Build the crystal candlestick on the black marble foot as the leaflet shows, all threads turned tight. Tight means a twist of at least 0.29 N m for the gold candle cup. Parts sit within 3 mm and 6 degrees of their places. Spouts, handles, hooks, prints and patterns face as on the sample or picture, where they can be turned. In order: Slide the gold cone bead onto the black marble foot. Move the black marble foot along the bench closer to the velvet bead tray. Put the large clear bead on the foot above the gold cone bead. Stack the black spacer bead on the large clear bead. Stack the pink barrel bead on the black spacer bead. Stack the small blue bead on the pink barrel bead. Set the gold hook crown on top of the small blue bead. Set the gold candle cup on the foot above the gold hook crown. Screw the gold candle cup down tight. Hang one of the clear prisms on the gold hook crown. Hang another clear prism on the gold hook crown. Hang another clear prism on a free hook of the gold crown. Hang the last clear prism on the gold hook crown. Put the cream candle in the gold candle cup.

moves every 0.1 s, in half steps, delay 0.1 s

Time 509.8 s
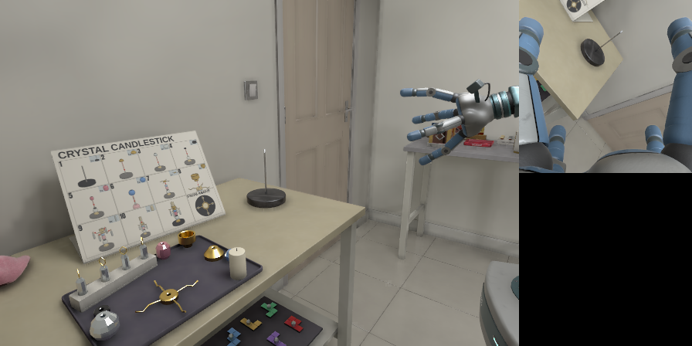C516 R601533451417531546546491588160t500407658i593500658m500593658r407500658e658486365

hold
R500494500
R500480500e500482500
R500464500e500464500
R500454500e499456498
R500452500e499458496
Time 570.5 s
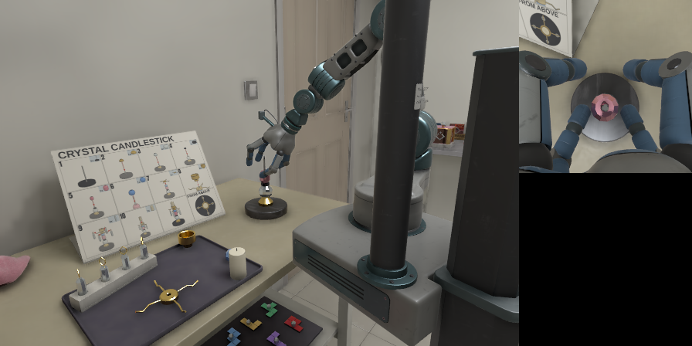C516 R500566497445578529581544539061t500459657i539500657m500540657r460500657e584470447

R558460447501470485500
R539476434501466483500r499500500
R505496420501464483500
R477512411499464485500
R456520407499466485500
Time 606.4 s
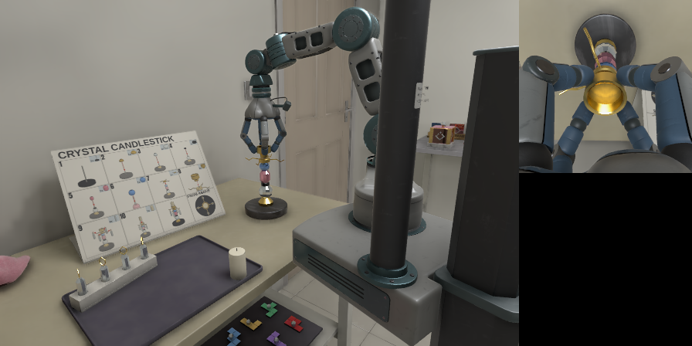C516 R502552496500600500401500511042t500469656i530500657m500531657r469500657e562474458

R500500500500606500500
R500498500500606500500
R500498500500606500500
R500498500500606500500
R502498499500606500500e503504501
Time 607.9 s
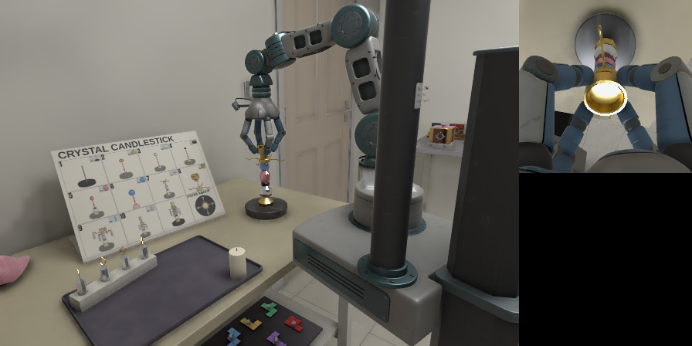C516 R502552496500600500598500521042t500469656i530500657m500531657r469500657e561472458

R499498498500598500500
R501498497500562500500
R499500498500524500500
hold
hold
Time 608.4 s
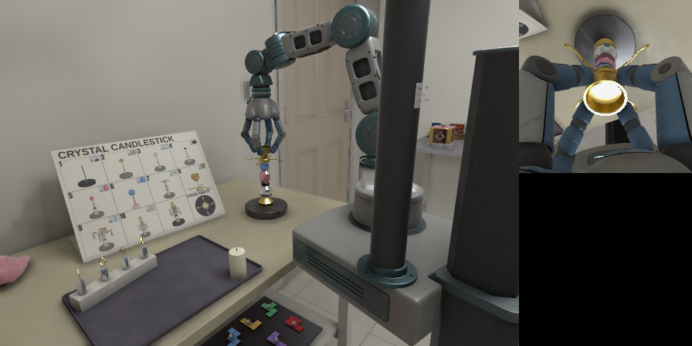C516 R502552496500600500593500464042t500469656i530500657m500531657r469500657e562472458

R500498500500490500500t500504499i493500497m499492497r508500497
R500498500500476500500t500501500i498500499m500497499r503500499
R499498498500442500500t500499500i501500500m500501500r499500500
R499500498500408500500t500497500i503500500m500503500r497500500
R500500500500392500500t500496500i504500500m500504500r496500500
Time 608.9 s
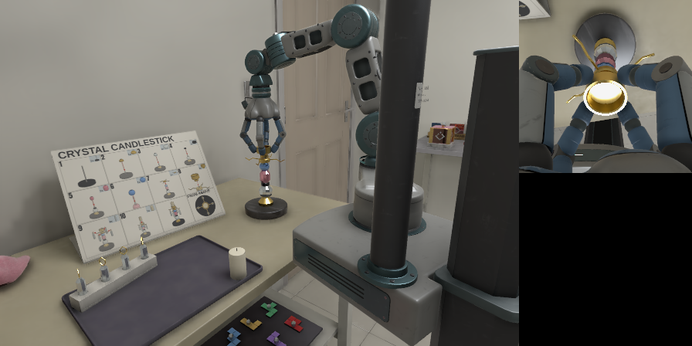C516 R502552496500600500600500493044t500468657i532500657m500532657r468500657e561472458

R500500500500390500500
R500500500498390501500i503500500m500503500r497500500
R500500500498388501500t500499500i503500500m500502500r498500500
R501500502500388500500t500498500m500502500r498500500
R500498500500390500500
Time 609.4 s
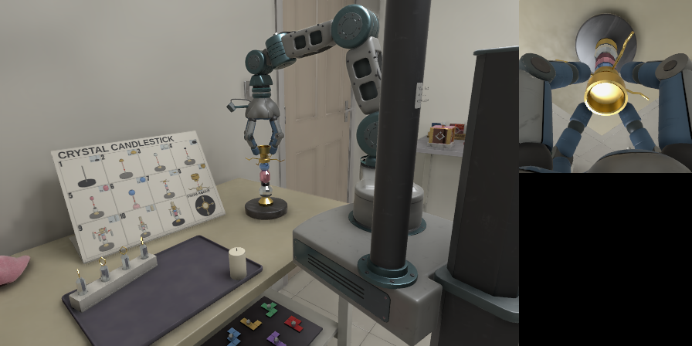C516 R502552496500600500558500582052t500464657i536500657m500536657r464500657e562472458

R500498500500390500500
R500500500500388500500e505508503
R500500500500388500500
R502500499500390500500
R500500500500390500500
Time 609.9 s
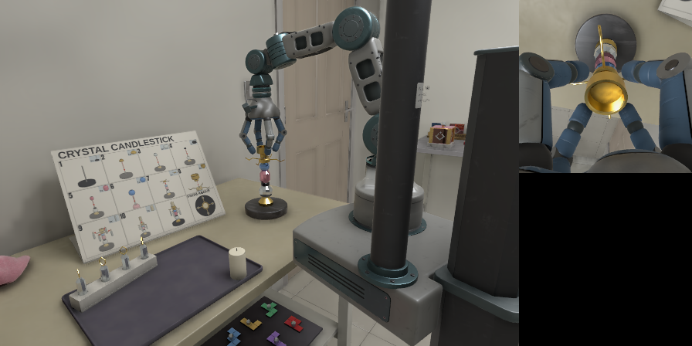C516 R502552496500600500461500592055t500463657i537500657m500537657r463500657e562474458

R500502500500390500500
R500500500500388500500
R500500500500388500500
R500500500500390500500
R500500500500390500500
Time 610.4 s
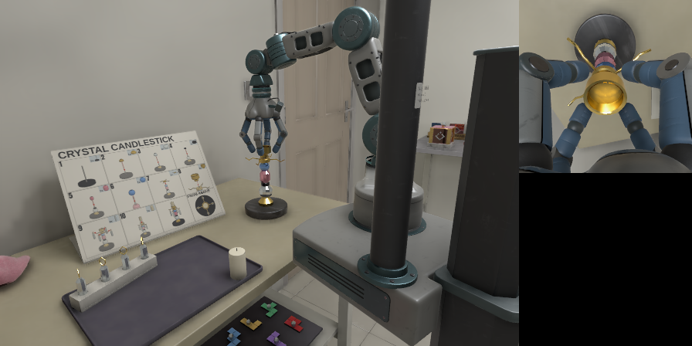C516 R502552496500600500401500515055t500463657i537500657m500537657r463500657e562473458

R500500500500388500500
R500500500502388499500
R500500500502390499500
R500500500500390500500t500499500e503508501
R500500500500390500500t500502500i495500499m500495499r505500499
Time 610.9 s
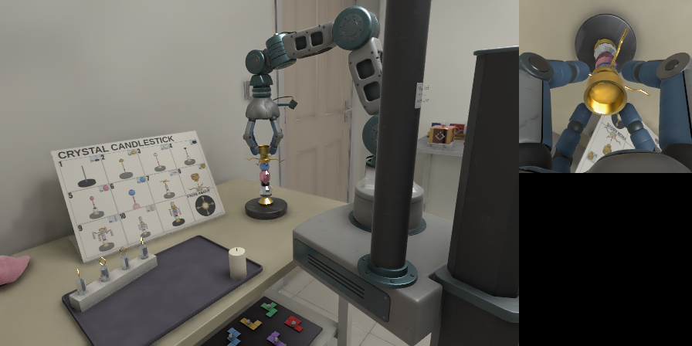C516 R502552496500600500436500423055t500463657i537500657m500537657r463500657e562473458

R502498499500390500500t500499500i501500500m500501500r500500501
R499498498500388500500t500502500i496500499m500496499r504500499
R500500500500394500500t500503501i497500501m500497501r503500501
R500502500500426500500t500511501i490500501m500490501r511500500
R500500500t500511501i490500501m500490501
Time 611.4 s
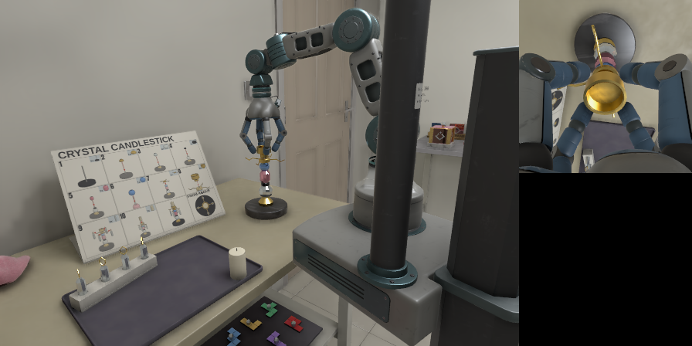C516 R503552496500600500527500404049t500465657i534500657m500533657r467500657e563474459

R500500500500530500500t500501499i498500499m500498499r503500499
R500502500500578500500t500502497i494500496m500494496r507500496
R500502500500602500500t500505496i490500494m500490494r512500494
R500500500500606500500r511500495
R500498500500606500500
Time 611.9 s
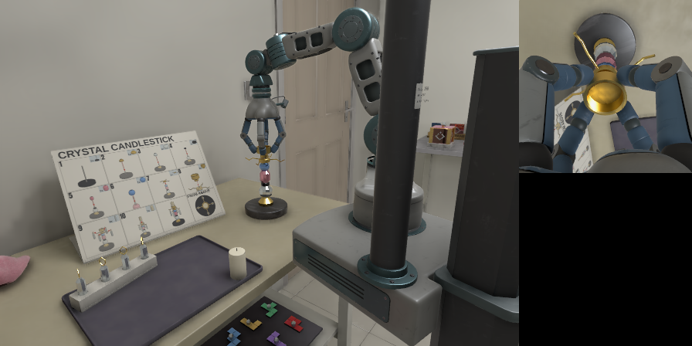C516 R502552496500600500479500402042t500469657i530500657m500530657r470500657e562474459

R500498500500606500500e504502499
R502498499500606500500
R502498499500606500500m500492497
R500498500500606500500i491500497
R500498500500606500500
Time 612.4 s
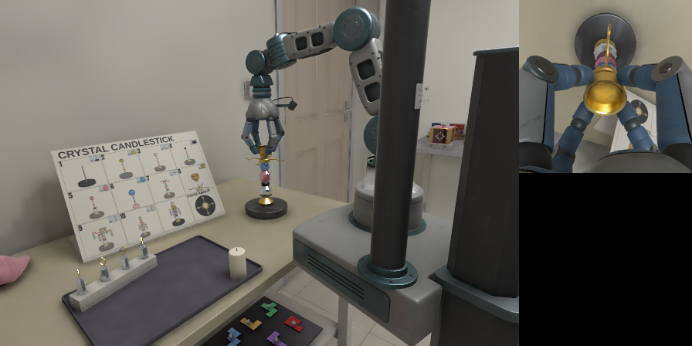C516 R502553496500600500407500462042t500469657i530500656m500530656r470500657e563474458

R502498499500606500500
R502498499498606501500
R502498499498606501500
R502498499500606500500e501504502
R500498500500606500500
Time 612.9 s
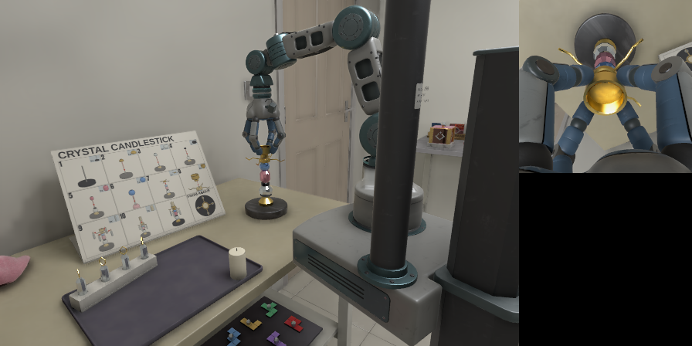C516 R502552496500600500417500555042t500469657i530500657m500530656r470500657e562473458

R502498499500606500500
R500498500498604501500
R499498498498604501500
R499498498500606500500
R499498498500606500500
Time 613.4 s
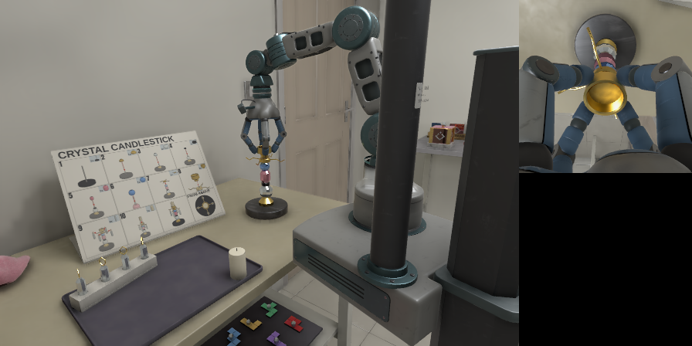C516 R503553497500600500498500600042t500469657i530500657m500530656r470500657e562473458

R499498498500606500500
R500498500500606500500
R500498500500606500500
R499498498500606500500e503504501
R499498498500606500500
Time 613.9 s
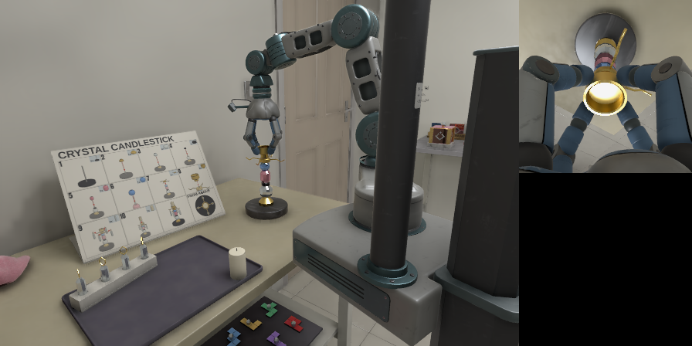C516 R503553496500600500582500557042t500469657i530500657m500530656r470500657e562472458

R499498498500606500500
R497498499500604500500
R498498501500598500500
R500498500500562500500
R500498500500524500500
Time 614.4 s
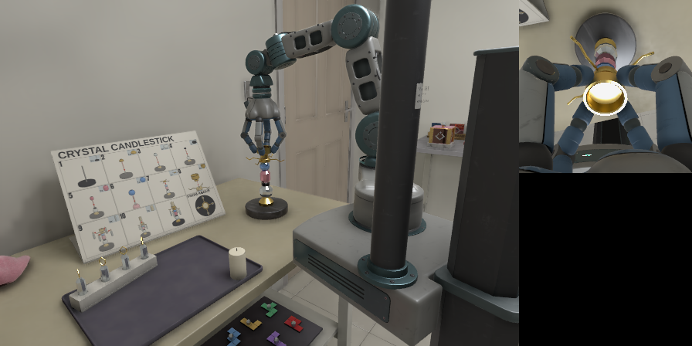C516 R503553496500600500596500470042t500469657i530500657m500530656r470500657e562472458

hold
hold
R500498500500492500500t500503498i493500497m500493497r508500497
R500498500500478500500t500501499i498500499m500498499r503500499
R500498500500444500500t500499500i501500500m500501500r499500500
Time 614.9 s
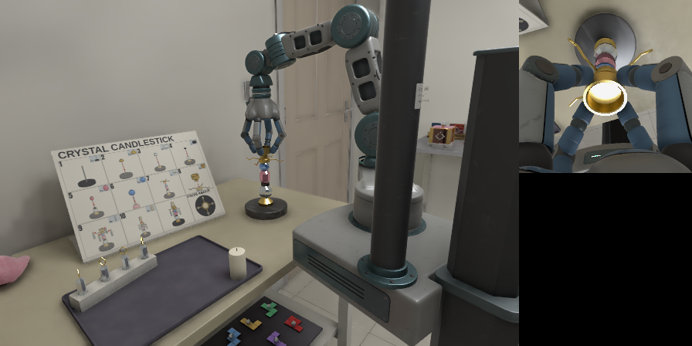C516 R502553496500600500595500470042t500469656i530500657m500530656r469500657e561472458

R500498500501410502500t500497500i503500500m500503500r497500500
R500498500501392502500t500496500i504500500m500504500r496500500
R500500500500388500500t500497500
R500500500500388500500i503500500r497500500
R500500500500390500500t500499500m500502500
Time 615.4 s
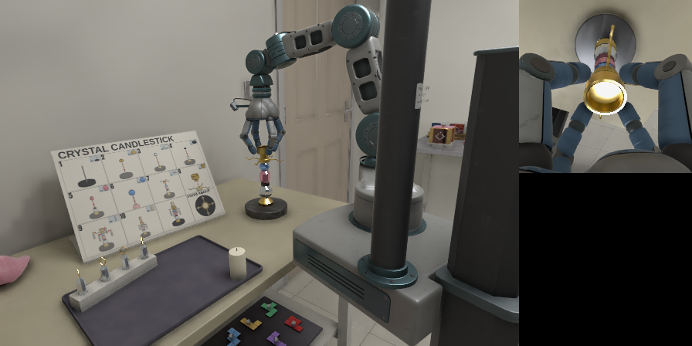C516 R502552496500600500585500553050t500465656i534500657m500534657r465500657e562472458

R502500499500390500500t500498501i502500501m500502501
R500500500500388500500m500502501r499500501
R500500500500388500500e503508503
R500500500500390500500i501500500r499500500
R502500499500390500500
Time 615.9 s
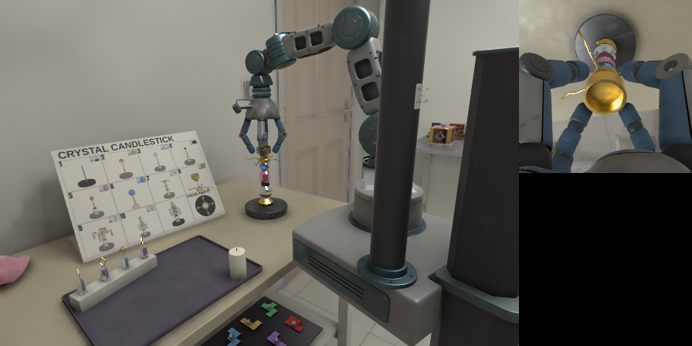C516 R503552496500600500490500599055t500463657i537500658m500537658r463500658e562474458

R498500501500390500500
R500500500500390500500
R500500500500390500500
R500500500500388500500
R500500500500388500500
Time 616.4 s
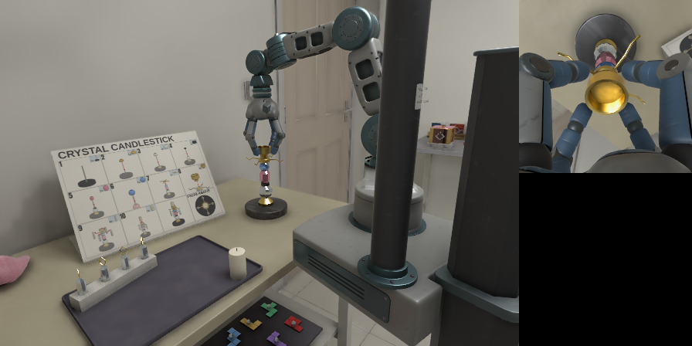C516 R502552496500600500410500543055t500463657i537500657m500537658r463500657e562474458

R500500500500390500500
R500500500502390499500
R500500500502390499500
R499498498500390500500
R500498500500388500500
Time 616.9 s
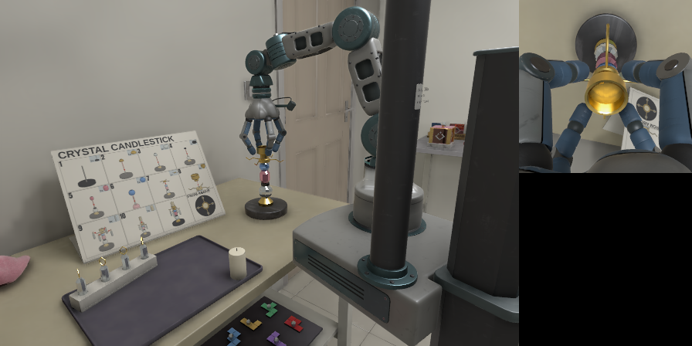C516 R502552496500600500416500446055t500463657i537500657m500537658r463500657e562474458

R500500500500388500500
R500500500500390500500e503510503
R500500500500390500500
R502500499500390500500
R498500501500396500500t500506500i494500500m500494500r505500500
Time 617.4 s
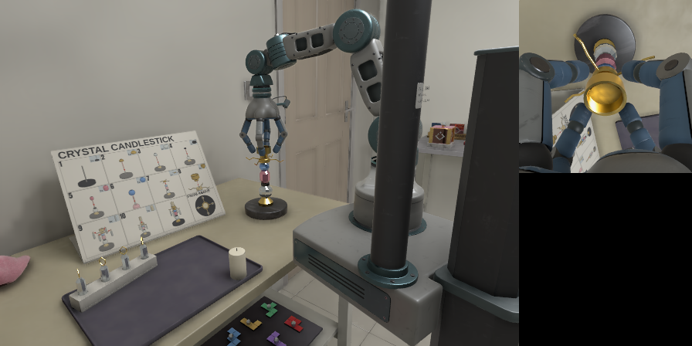C516 R503552496500600500491500400055t500463657i537500657m500537658r463500657e563475459

R498500501500426500500t500512500i488500500m500488500r511500500
Rt500512500i488500500r511500500
R502500499501528502500t500502499i497500499m500496499r503500499
R500500500500578500500t500503497i495500497m500493496r505500497
R500502500500602500500t500506496i490500495m500488494r510500495
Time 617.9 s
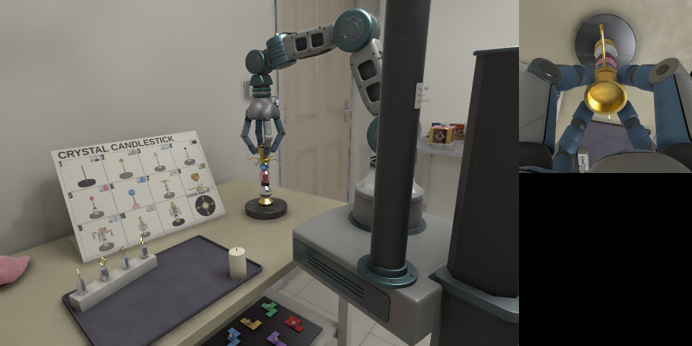C516 R502552496500600500517500402042t500469658i531500658m500531658r468500658e563475459

R500500500500606500500t500507497
R500498500500606500500
R500498500500606500500
R500498500500606500500
R500498500500606500500
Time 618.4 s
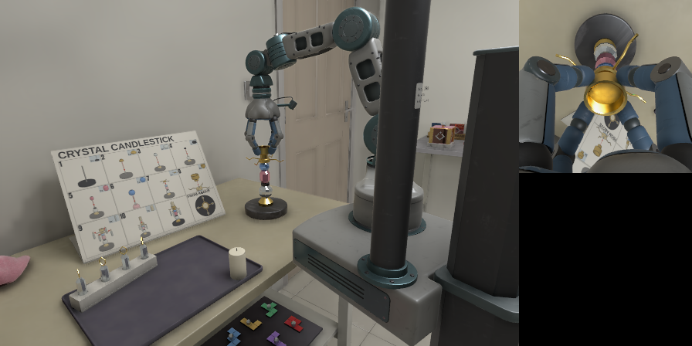C516 R502553496500600500422500437041t500470657i530500657m500530657r470500657e562474458

R500498500500606500500e500502500
R500498500500606500500
R501498502500606500500
R501498502500606500500
R501498502500606500500
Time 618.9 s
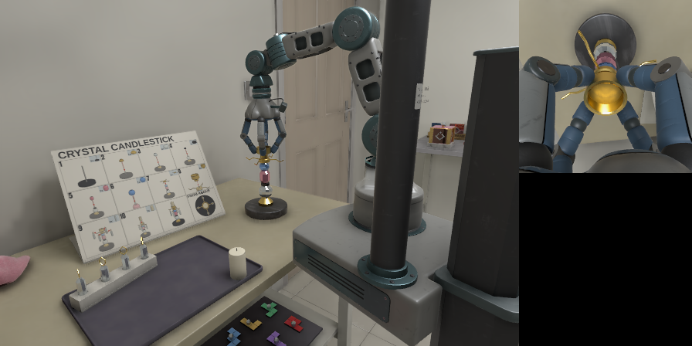C516 R502553496500600500402500519041t500470657i530500657m500530657r470500657e562474458

R500500500500606500500
R501498502500606500500
R501498502500606500500e503504501
R501498502500606500500
R502498499500606500500
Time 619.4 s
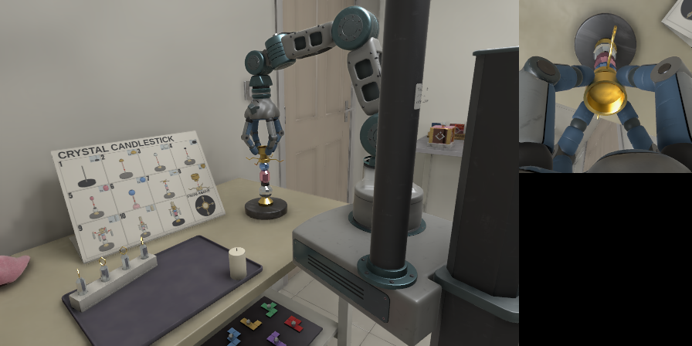C516 R502553496500600500461500592041t500470657i530500657m500530657r470500657e562473458

R500500500500606500500
R502498499500606500500
R503498501500606500500
R500500500500606500500
R502500499500606500500
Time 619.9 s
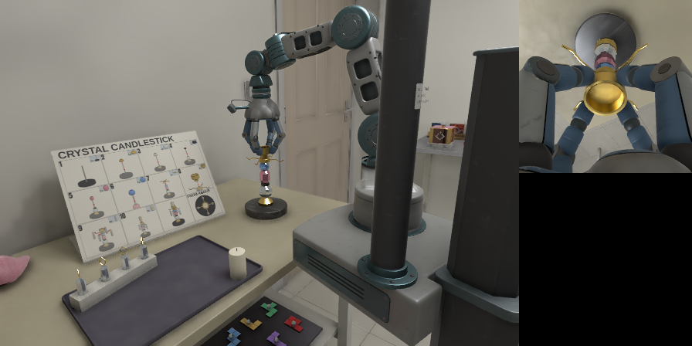C516 R502553496500600500554500584041t500470657i530500657m500530657r470500657e562473458

R502498499500606500500
R502498499500606500500
R502500499500604500500e504502501
R502498499500604500500
R502498499500598500500
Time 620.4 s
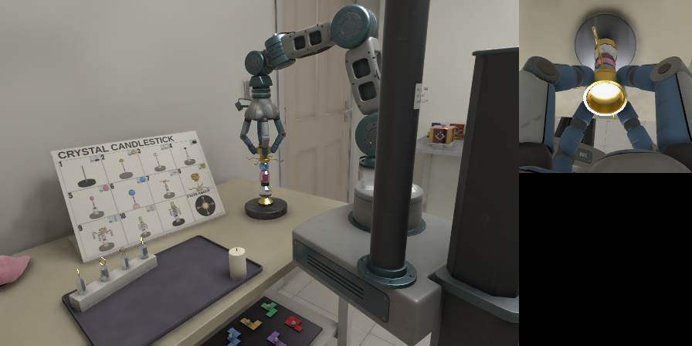C516 R502553496500600500600500504041t500470657i530500657m500530657r470500657e562473458

R500500500500564500500
hold
hold
R500498500500500500500
hold
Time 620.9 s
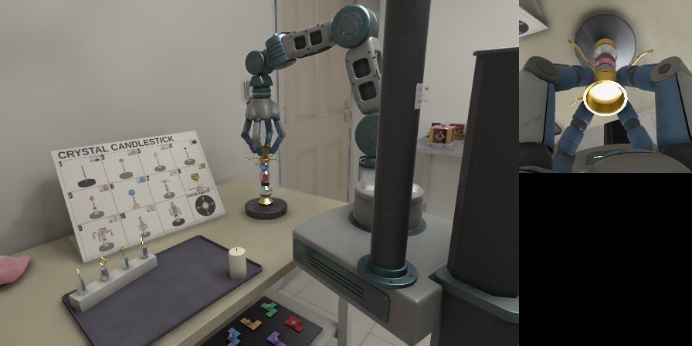C516 R502553496500600500594500466041t500470657i530500657m500530657r470500657e561472458

hold
R502498499500492500500t500504498i493500497m500492497r507500497
R502498499500478500500t500502499i498500499m500497499r502500499
R502498499500444500500t500499500i501500500m500501500r499500500
R502498499500410500500t500497500i503500500m500503500r497500500
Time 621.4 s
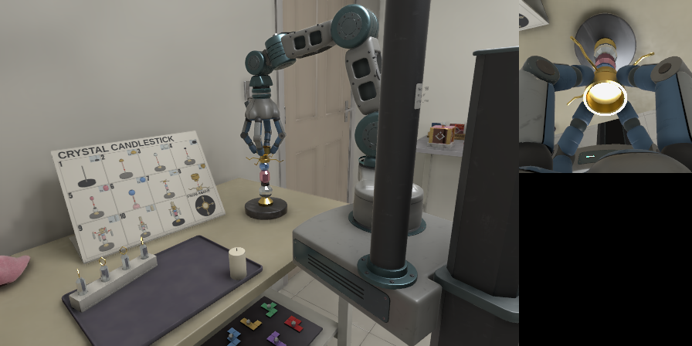C516 R502553496500600500597500478042t500469657i530500657m500530657r469500657e561472458

R502500499500392500500t500496500i505500500m500505500r495500500
R500500500500388500500i504500500r496500500
R500500500500388500500t500498500r498500500
R500500500500390500500i502500500m500502500r499500500
R500500500500390500500t500498500
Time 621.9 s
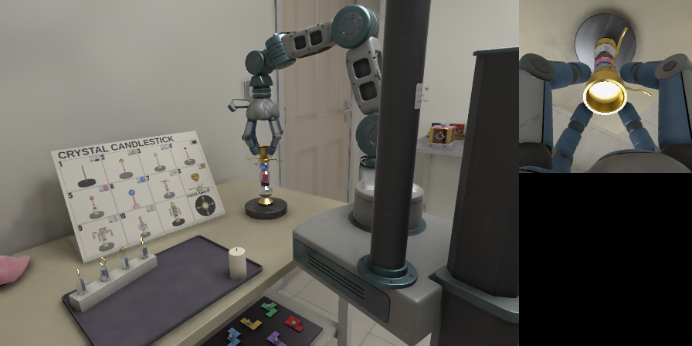C516 R503553496500600500566500575051t500465657i535500657m500535657r465500657e562473458

R500500500500390500500i502500500m500501500r499500500
R498500501500388500500m500501500e503508503
R500498500500388500500
R502498499500390500500
R499500498500390500500t500500501
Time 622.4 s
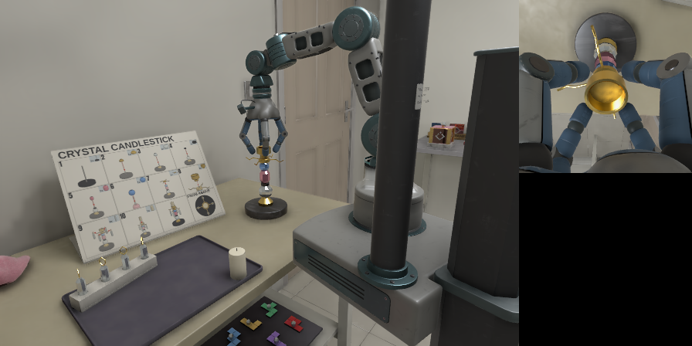C516 R503552496500600500480500598054t500463657i537500657m500537657r464500657e562474458

R498502501500390500500r499500500
R500500500500390500500
R500498500500390500500r499500501
R500500500500388500500
R500500500500388500500
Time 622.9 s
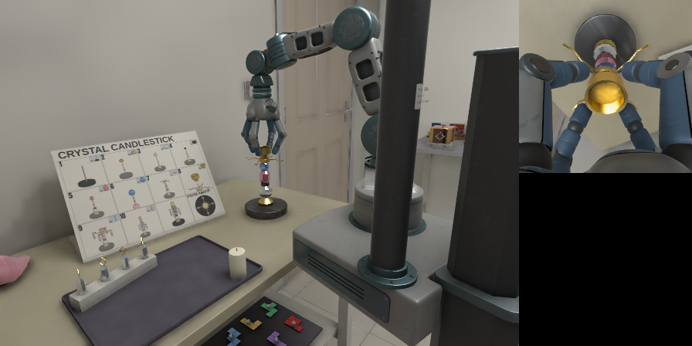C516 R502553496499600500406499535054t500463658i537500657m500537657r463500657e562473458

R500500500502390499500
R500500500502390499500
R500500500500390500500
R500500500500390500500
R500500500500390500500
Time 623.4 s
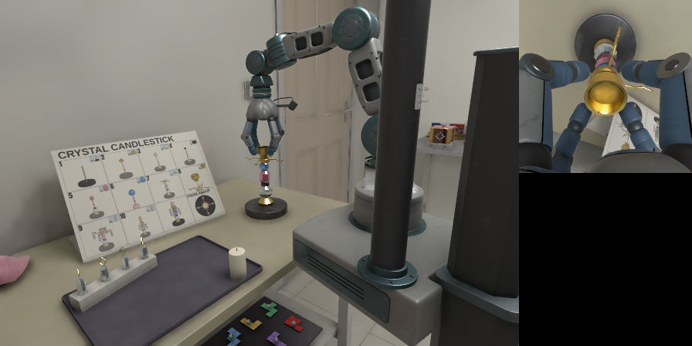C516 R502553496499600500428499431054t500463658i537500657m500537657r462500658e562474458

R499500498502388499500e501510502
R500500500502388499500
R502500499500390500500
R498500501500396500500t500507500i495500500m500495500r507500500
R498500501500426500500t500512500i489500500m500489500r513500500
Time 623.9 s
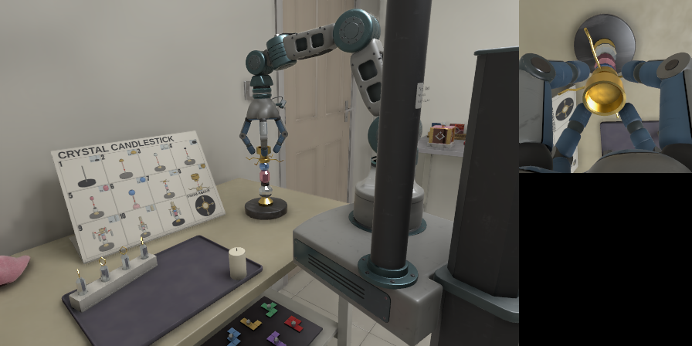C516 R502553496500600500511500401054t500463658i537500657m500537657r463500658e563475459

Ri489500500m500489500
R502498499500530500500t500501499i494500500m500495500r502500499
R502500499500578500500t500504498i498500499r505500498
R500502500500602500500t500508496i494500496m500492496r510500495
R500500500500606500500t500509497i493500497m500491496r513500496
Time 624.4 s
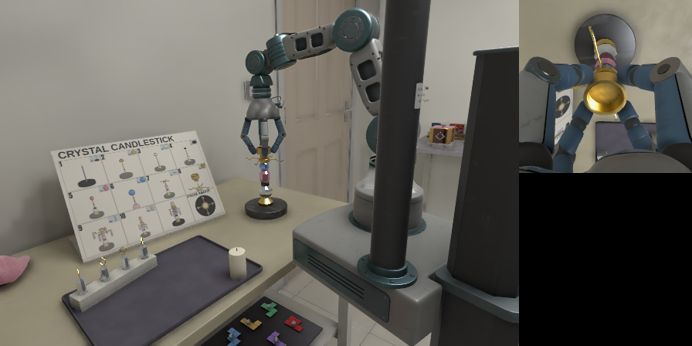C516 R502553496500600500498500400043t500469658i531500658m500531658r468500658e563474459

R500500500500606500500i492500497r512500496
R500500500500606500500
R500500500500606500500
R500500500500606500500
R500500500500606500500e499506503
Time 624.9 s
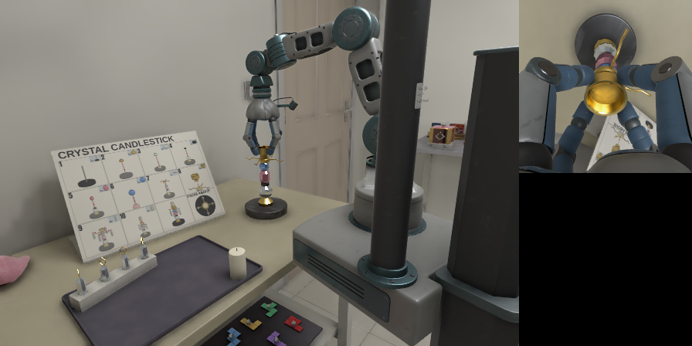C516 R502553496500600500416500445042t500470658i531500657m500531658r469500658e562474458

R500498500500606500500
R500498500500606500500
R500500500500606500500
R500500500500606500500
R500500500498606501500
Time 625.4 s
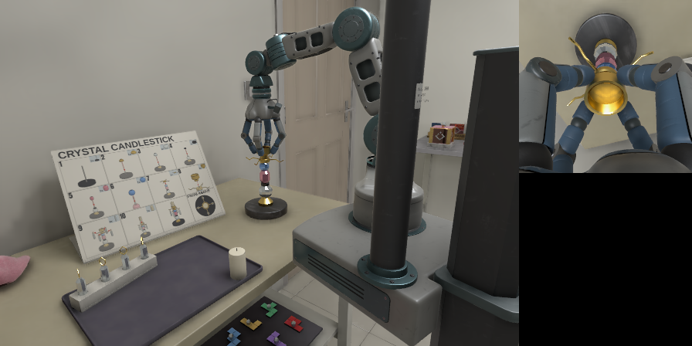C516 R502553496500600501408500539042t500470658i531500657m500531658r469500658e562474458

R501500502498606501500
R501500502500606500500
R501500502500606500500
R501498502500606500500
R501500502500606500500
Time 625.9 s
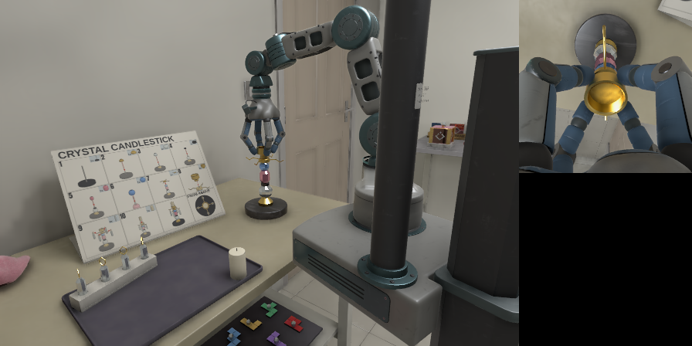C516 R502553496500600500489500599042t500470658i531500657m500531658r469500658e562473458

R500500500500606500500e503504501
R503500501500606500500
R503500501500604500500
R500500500500604500500
R502500499500606500500
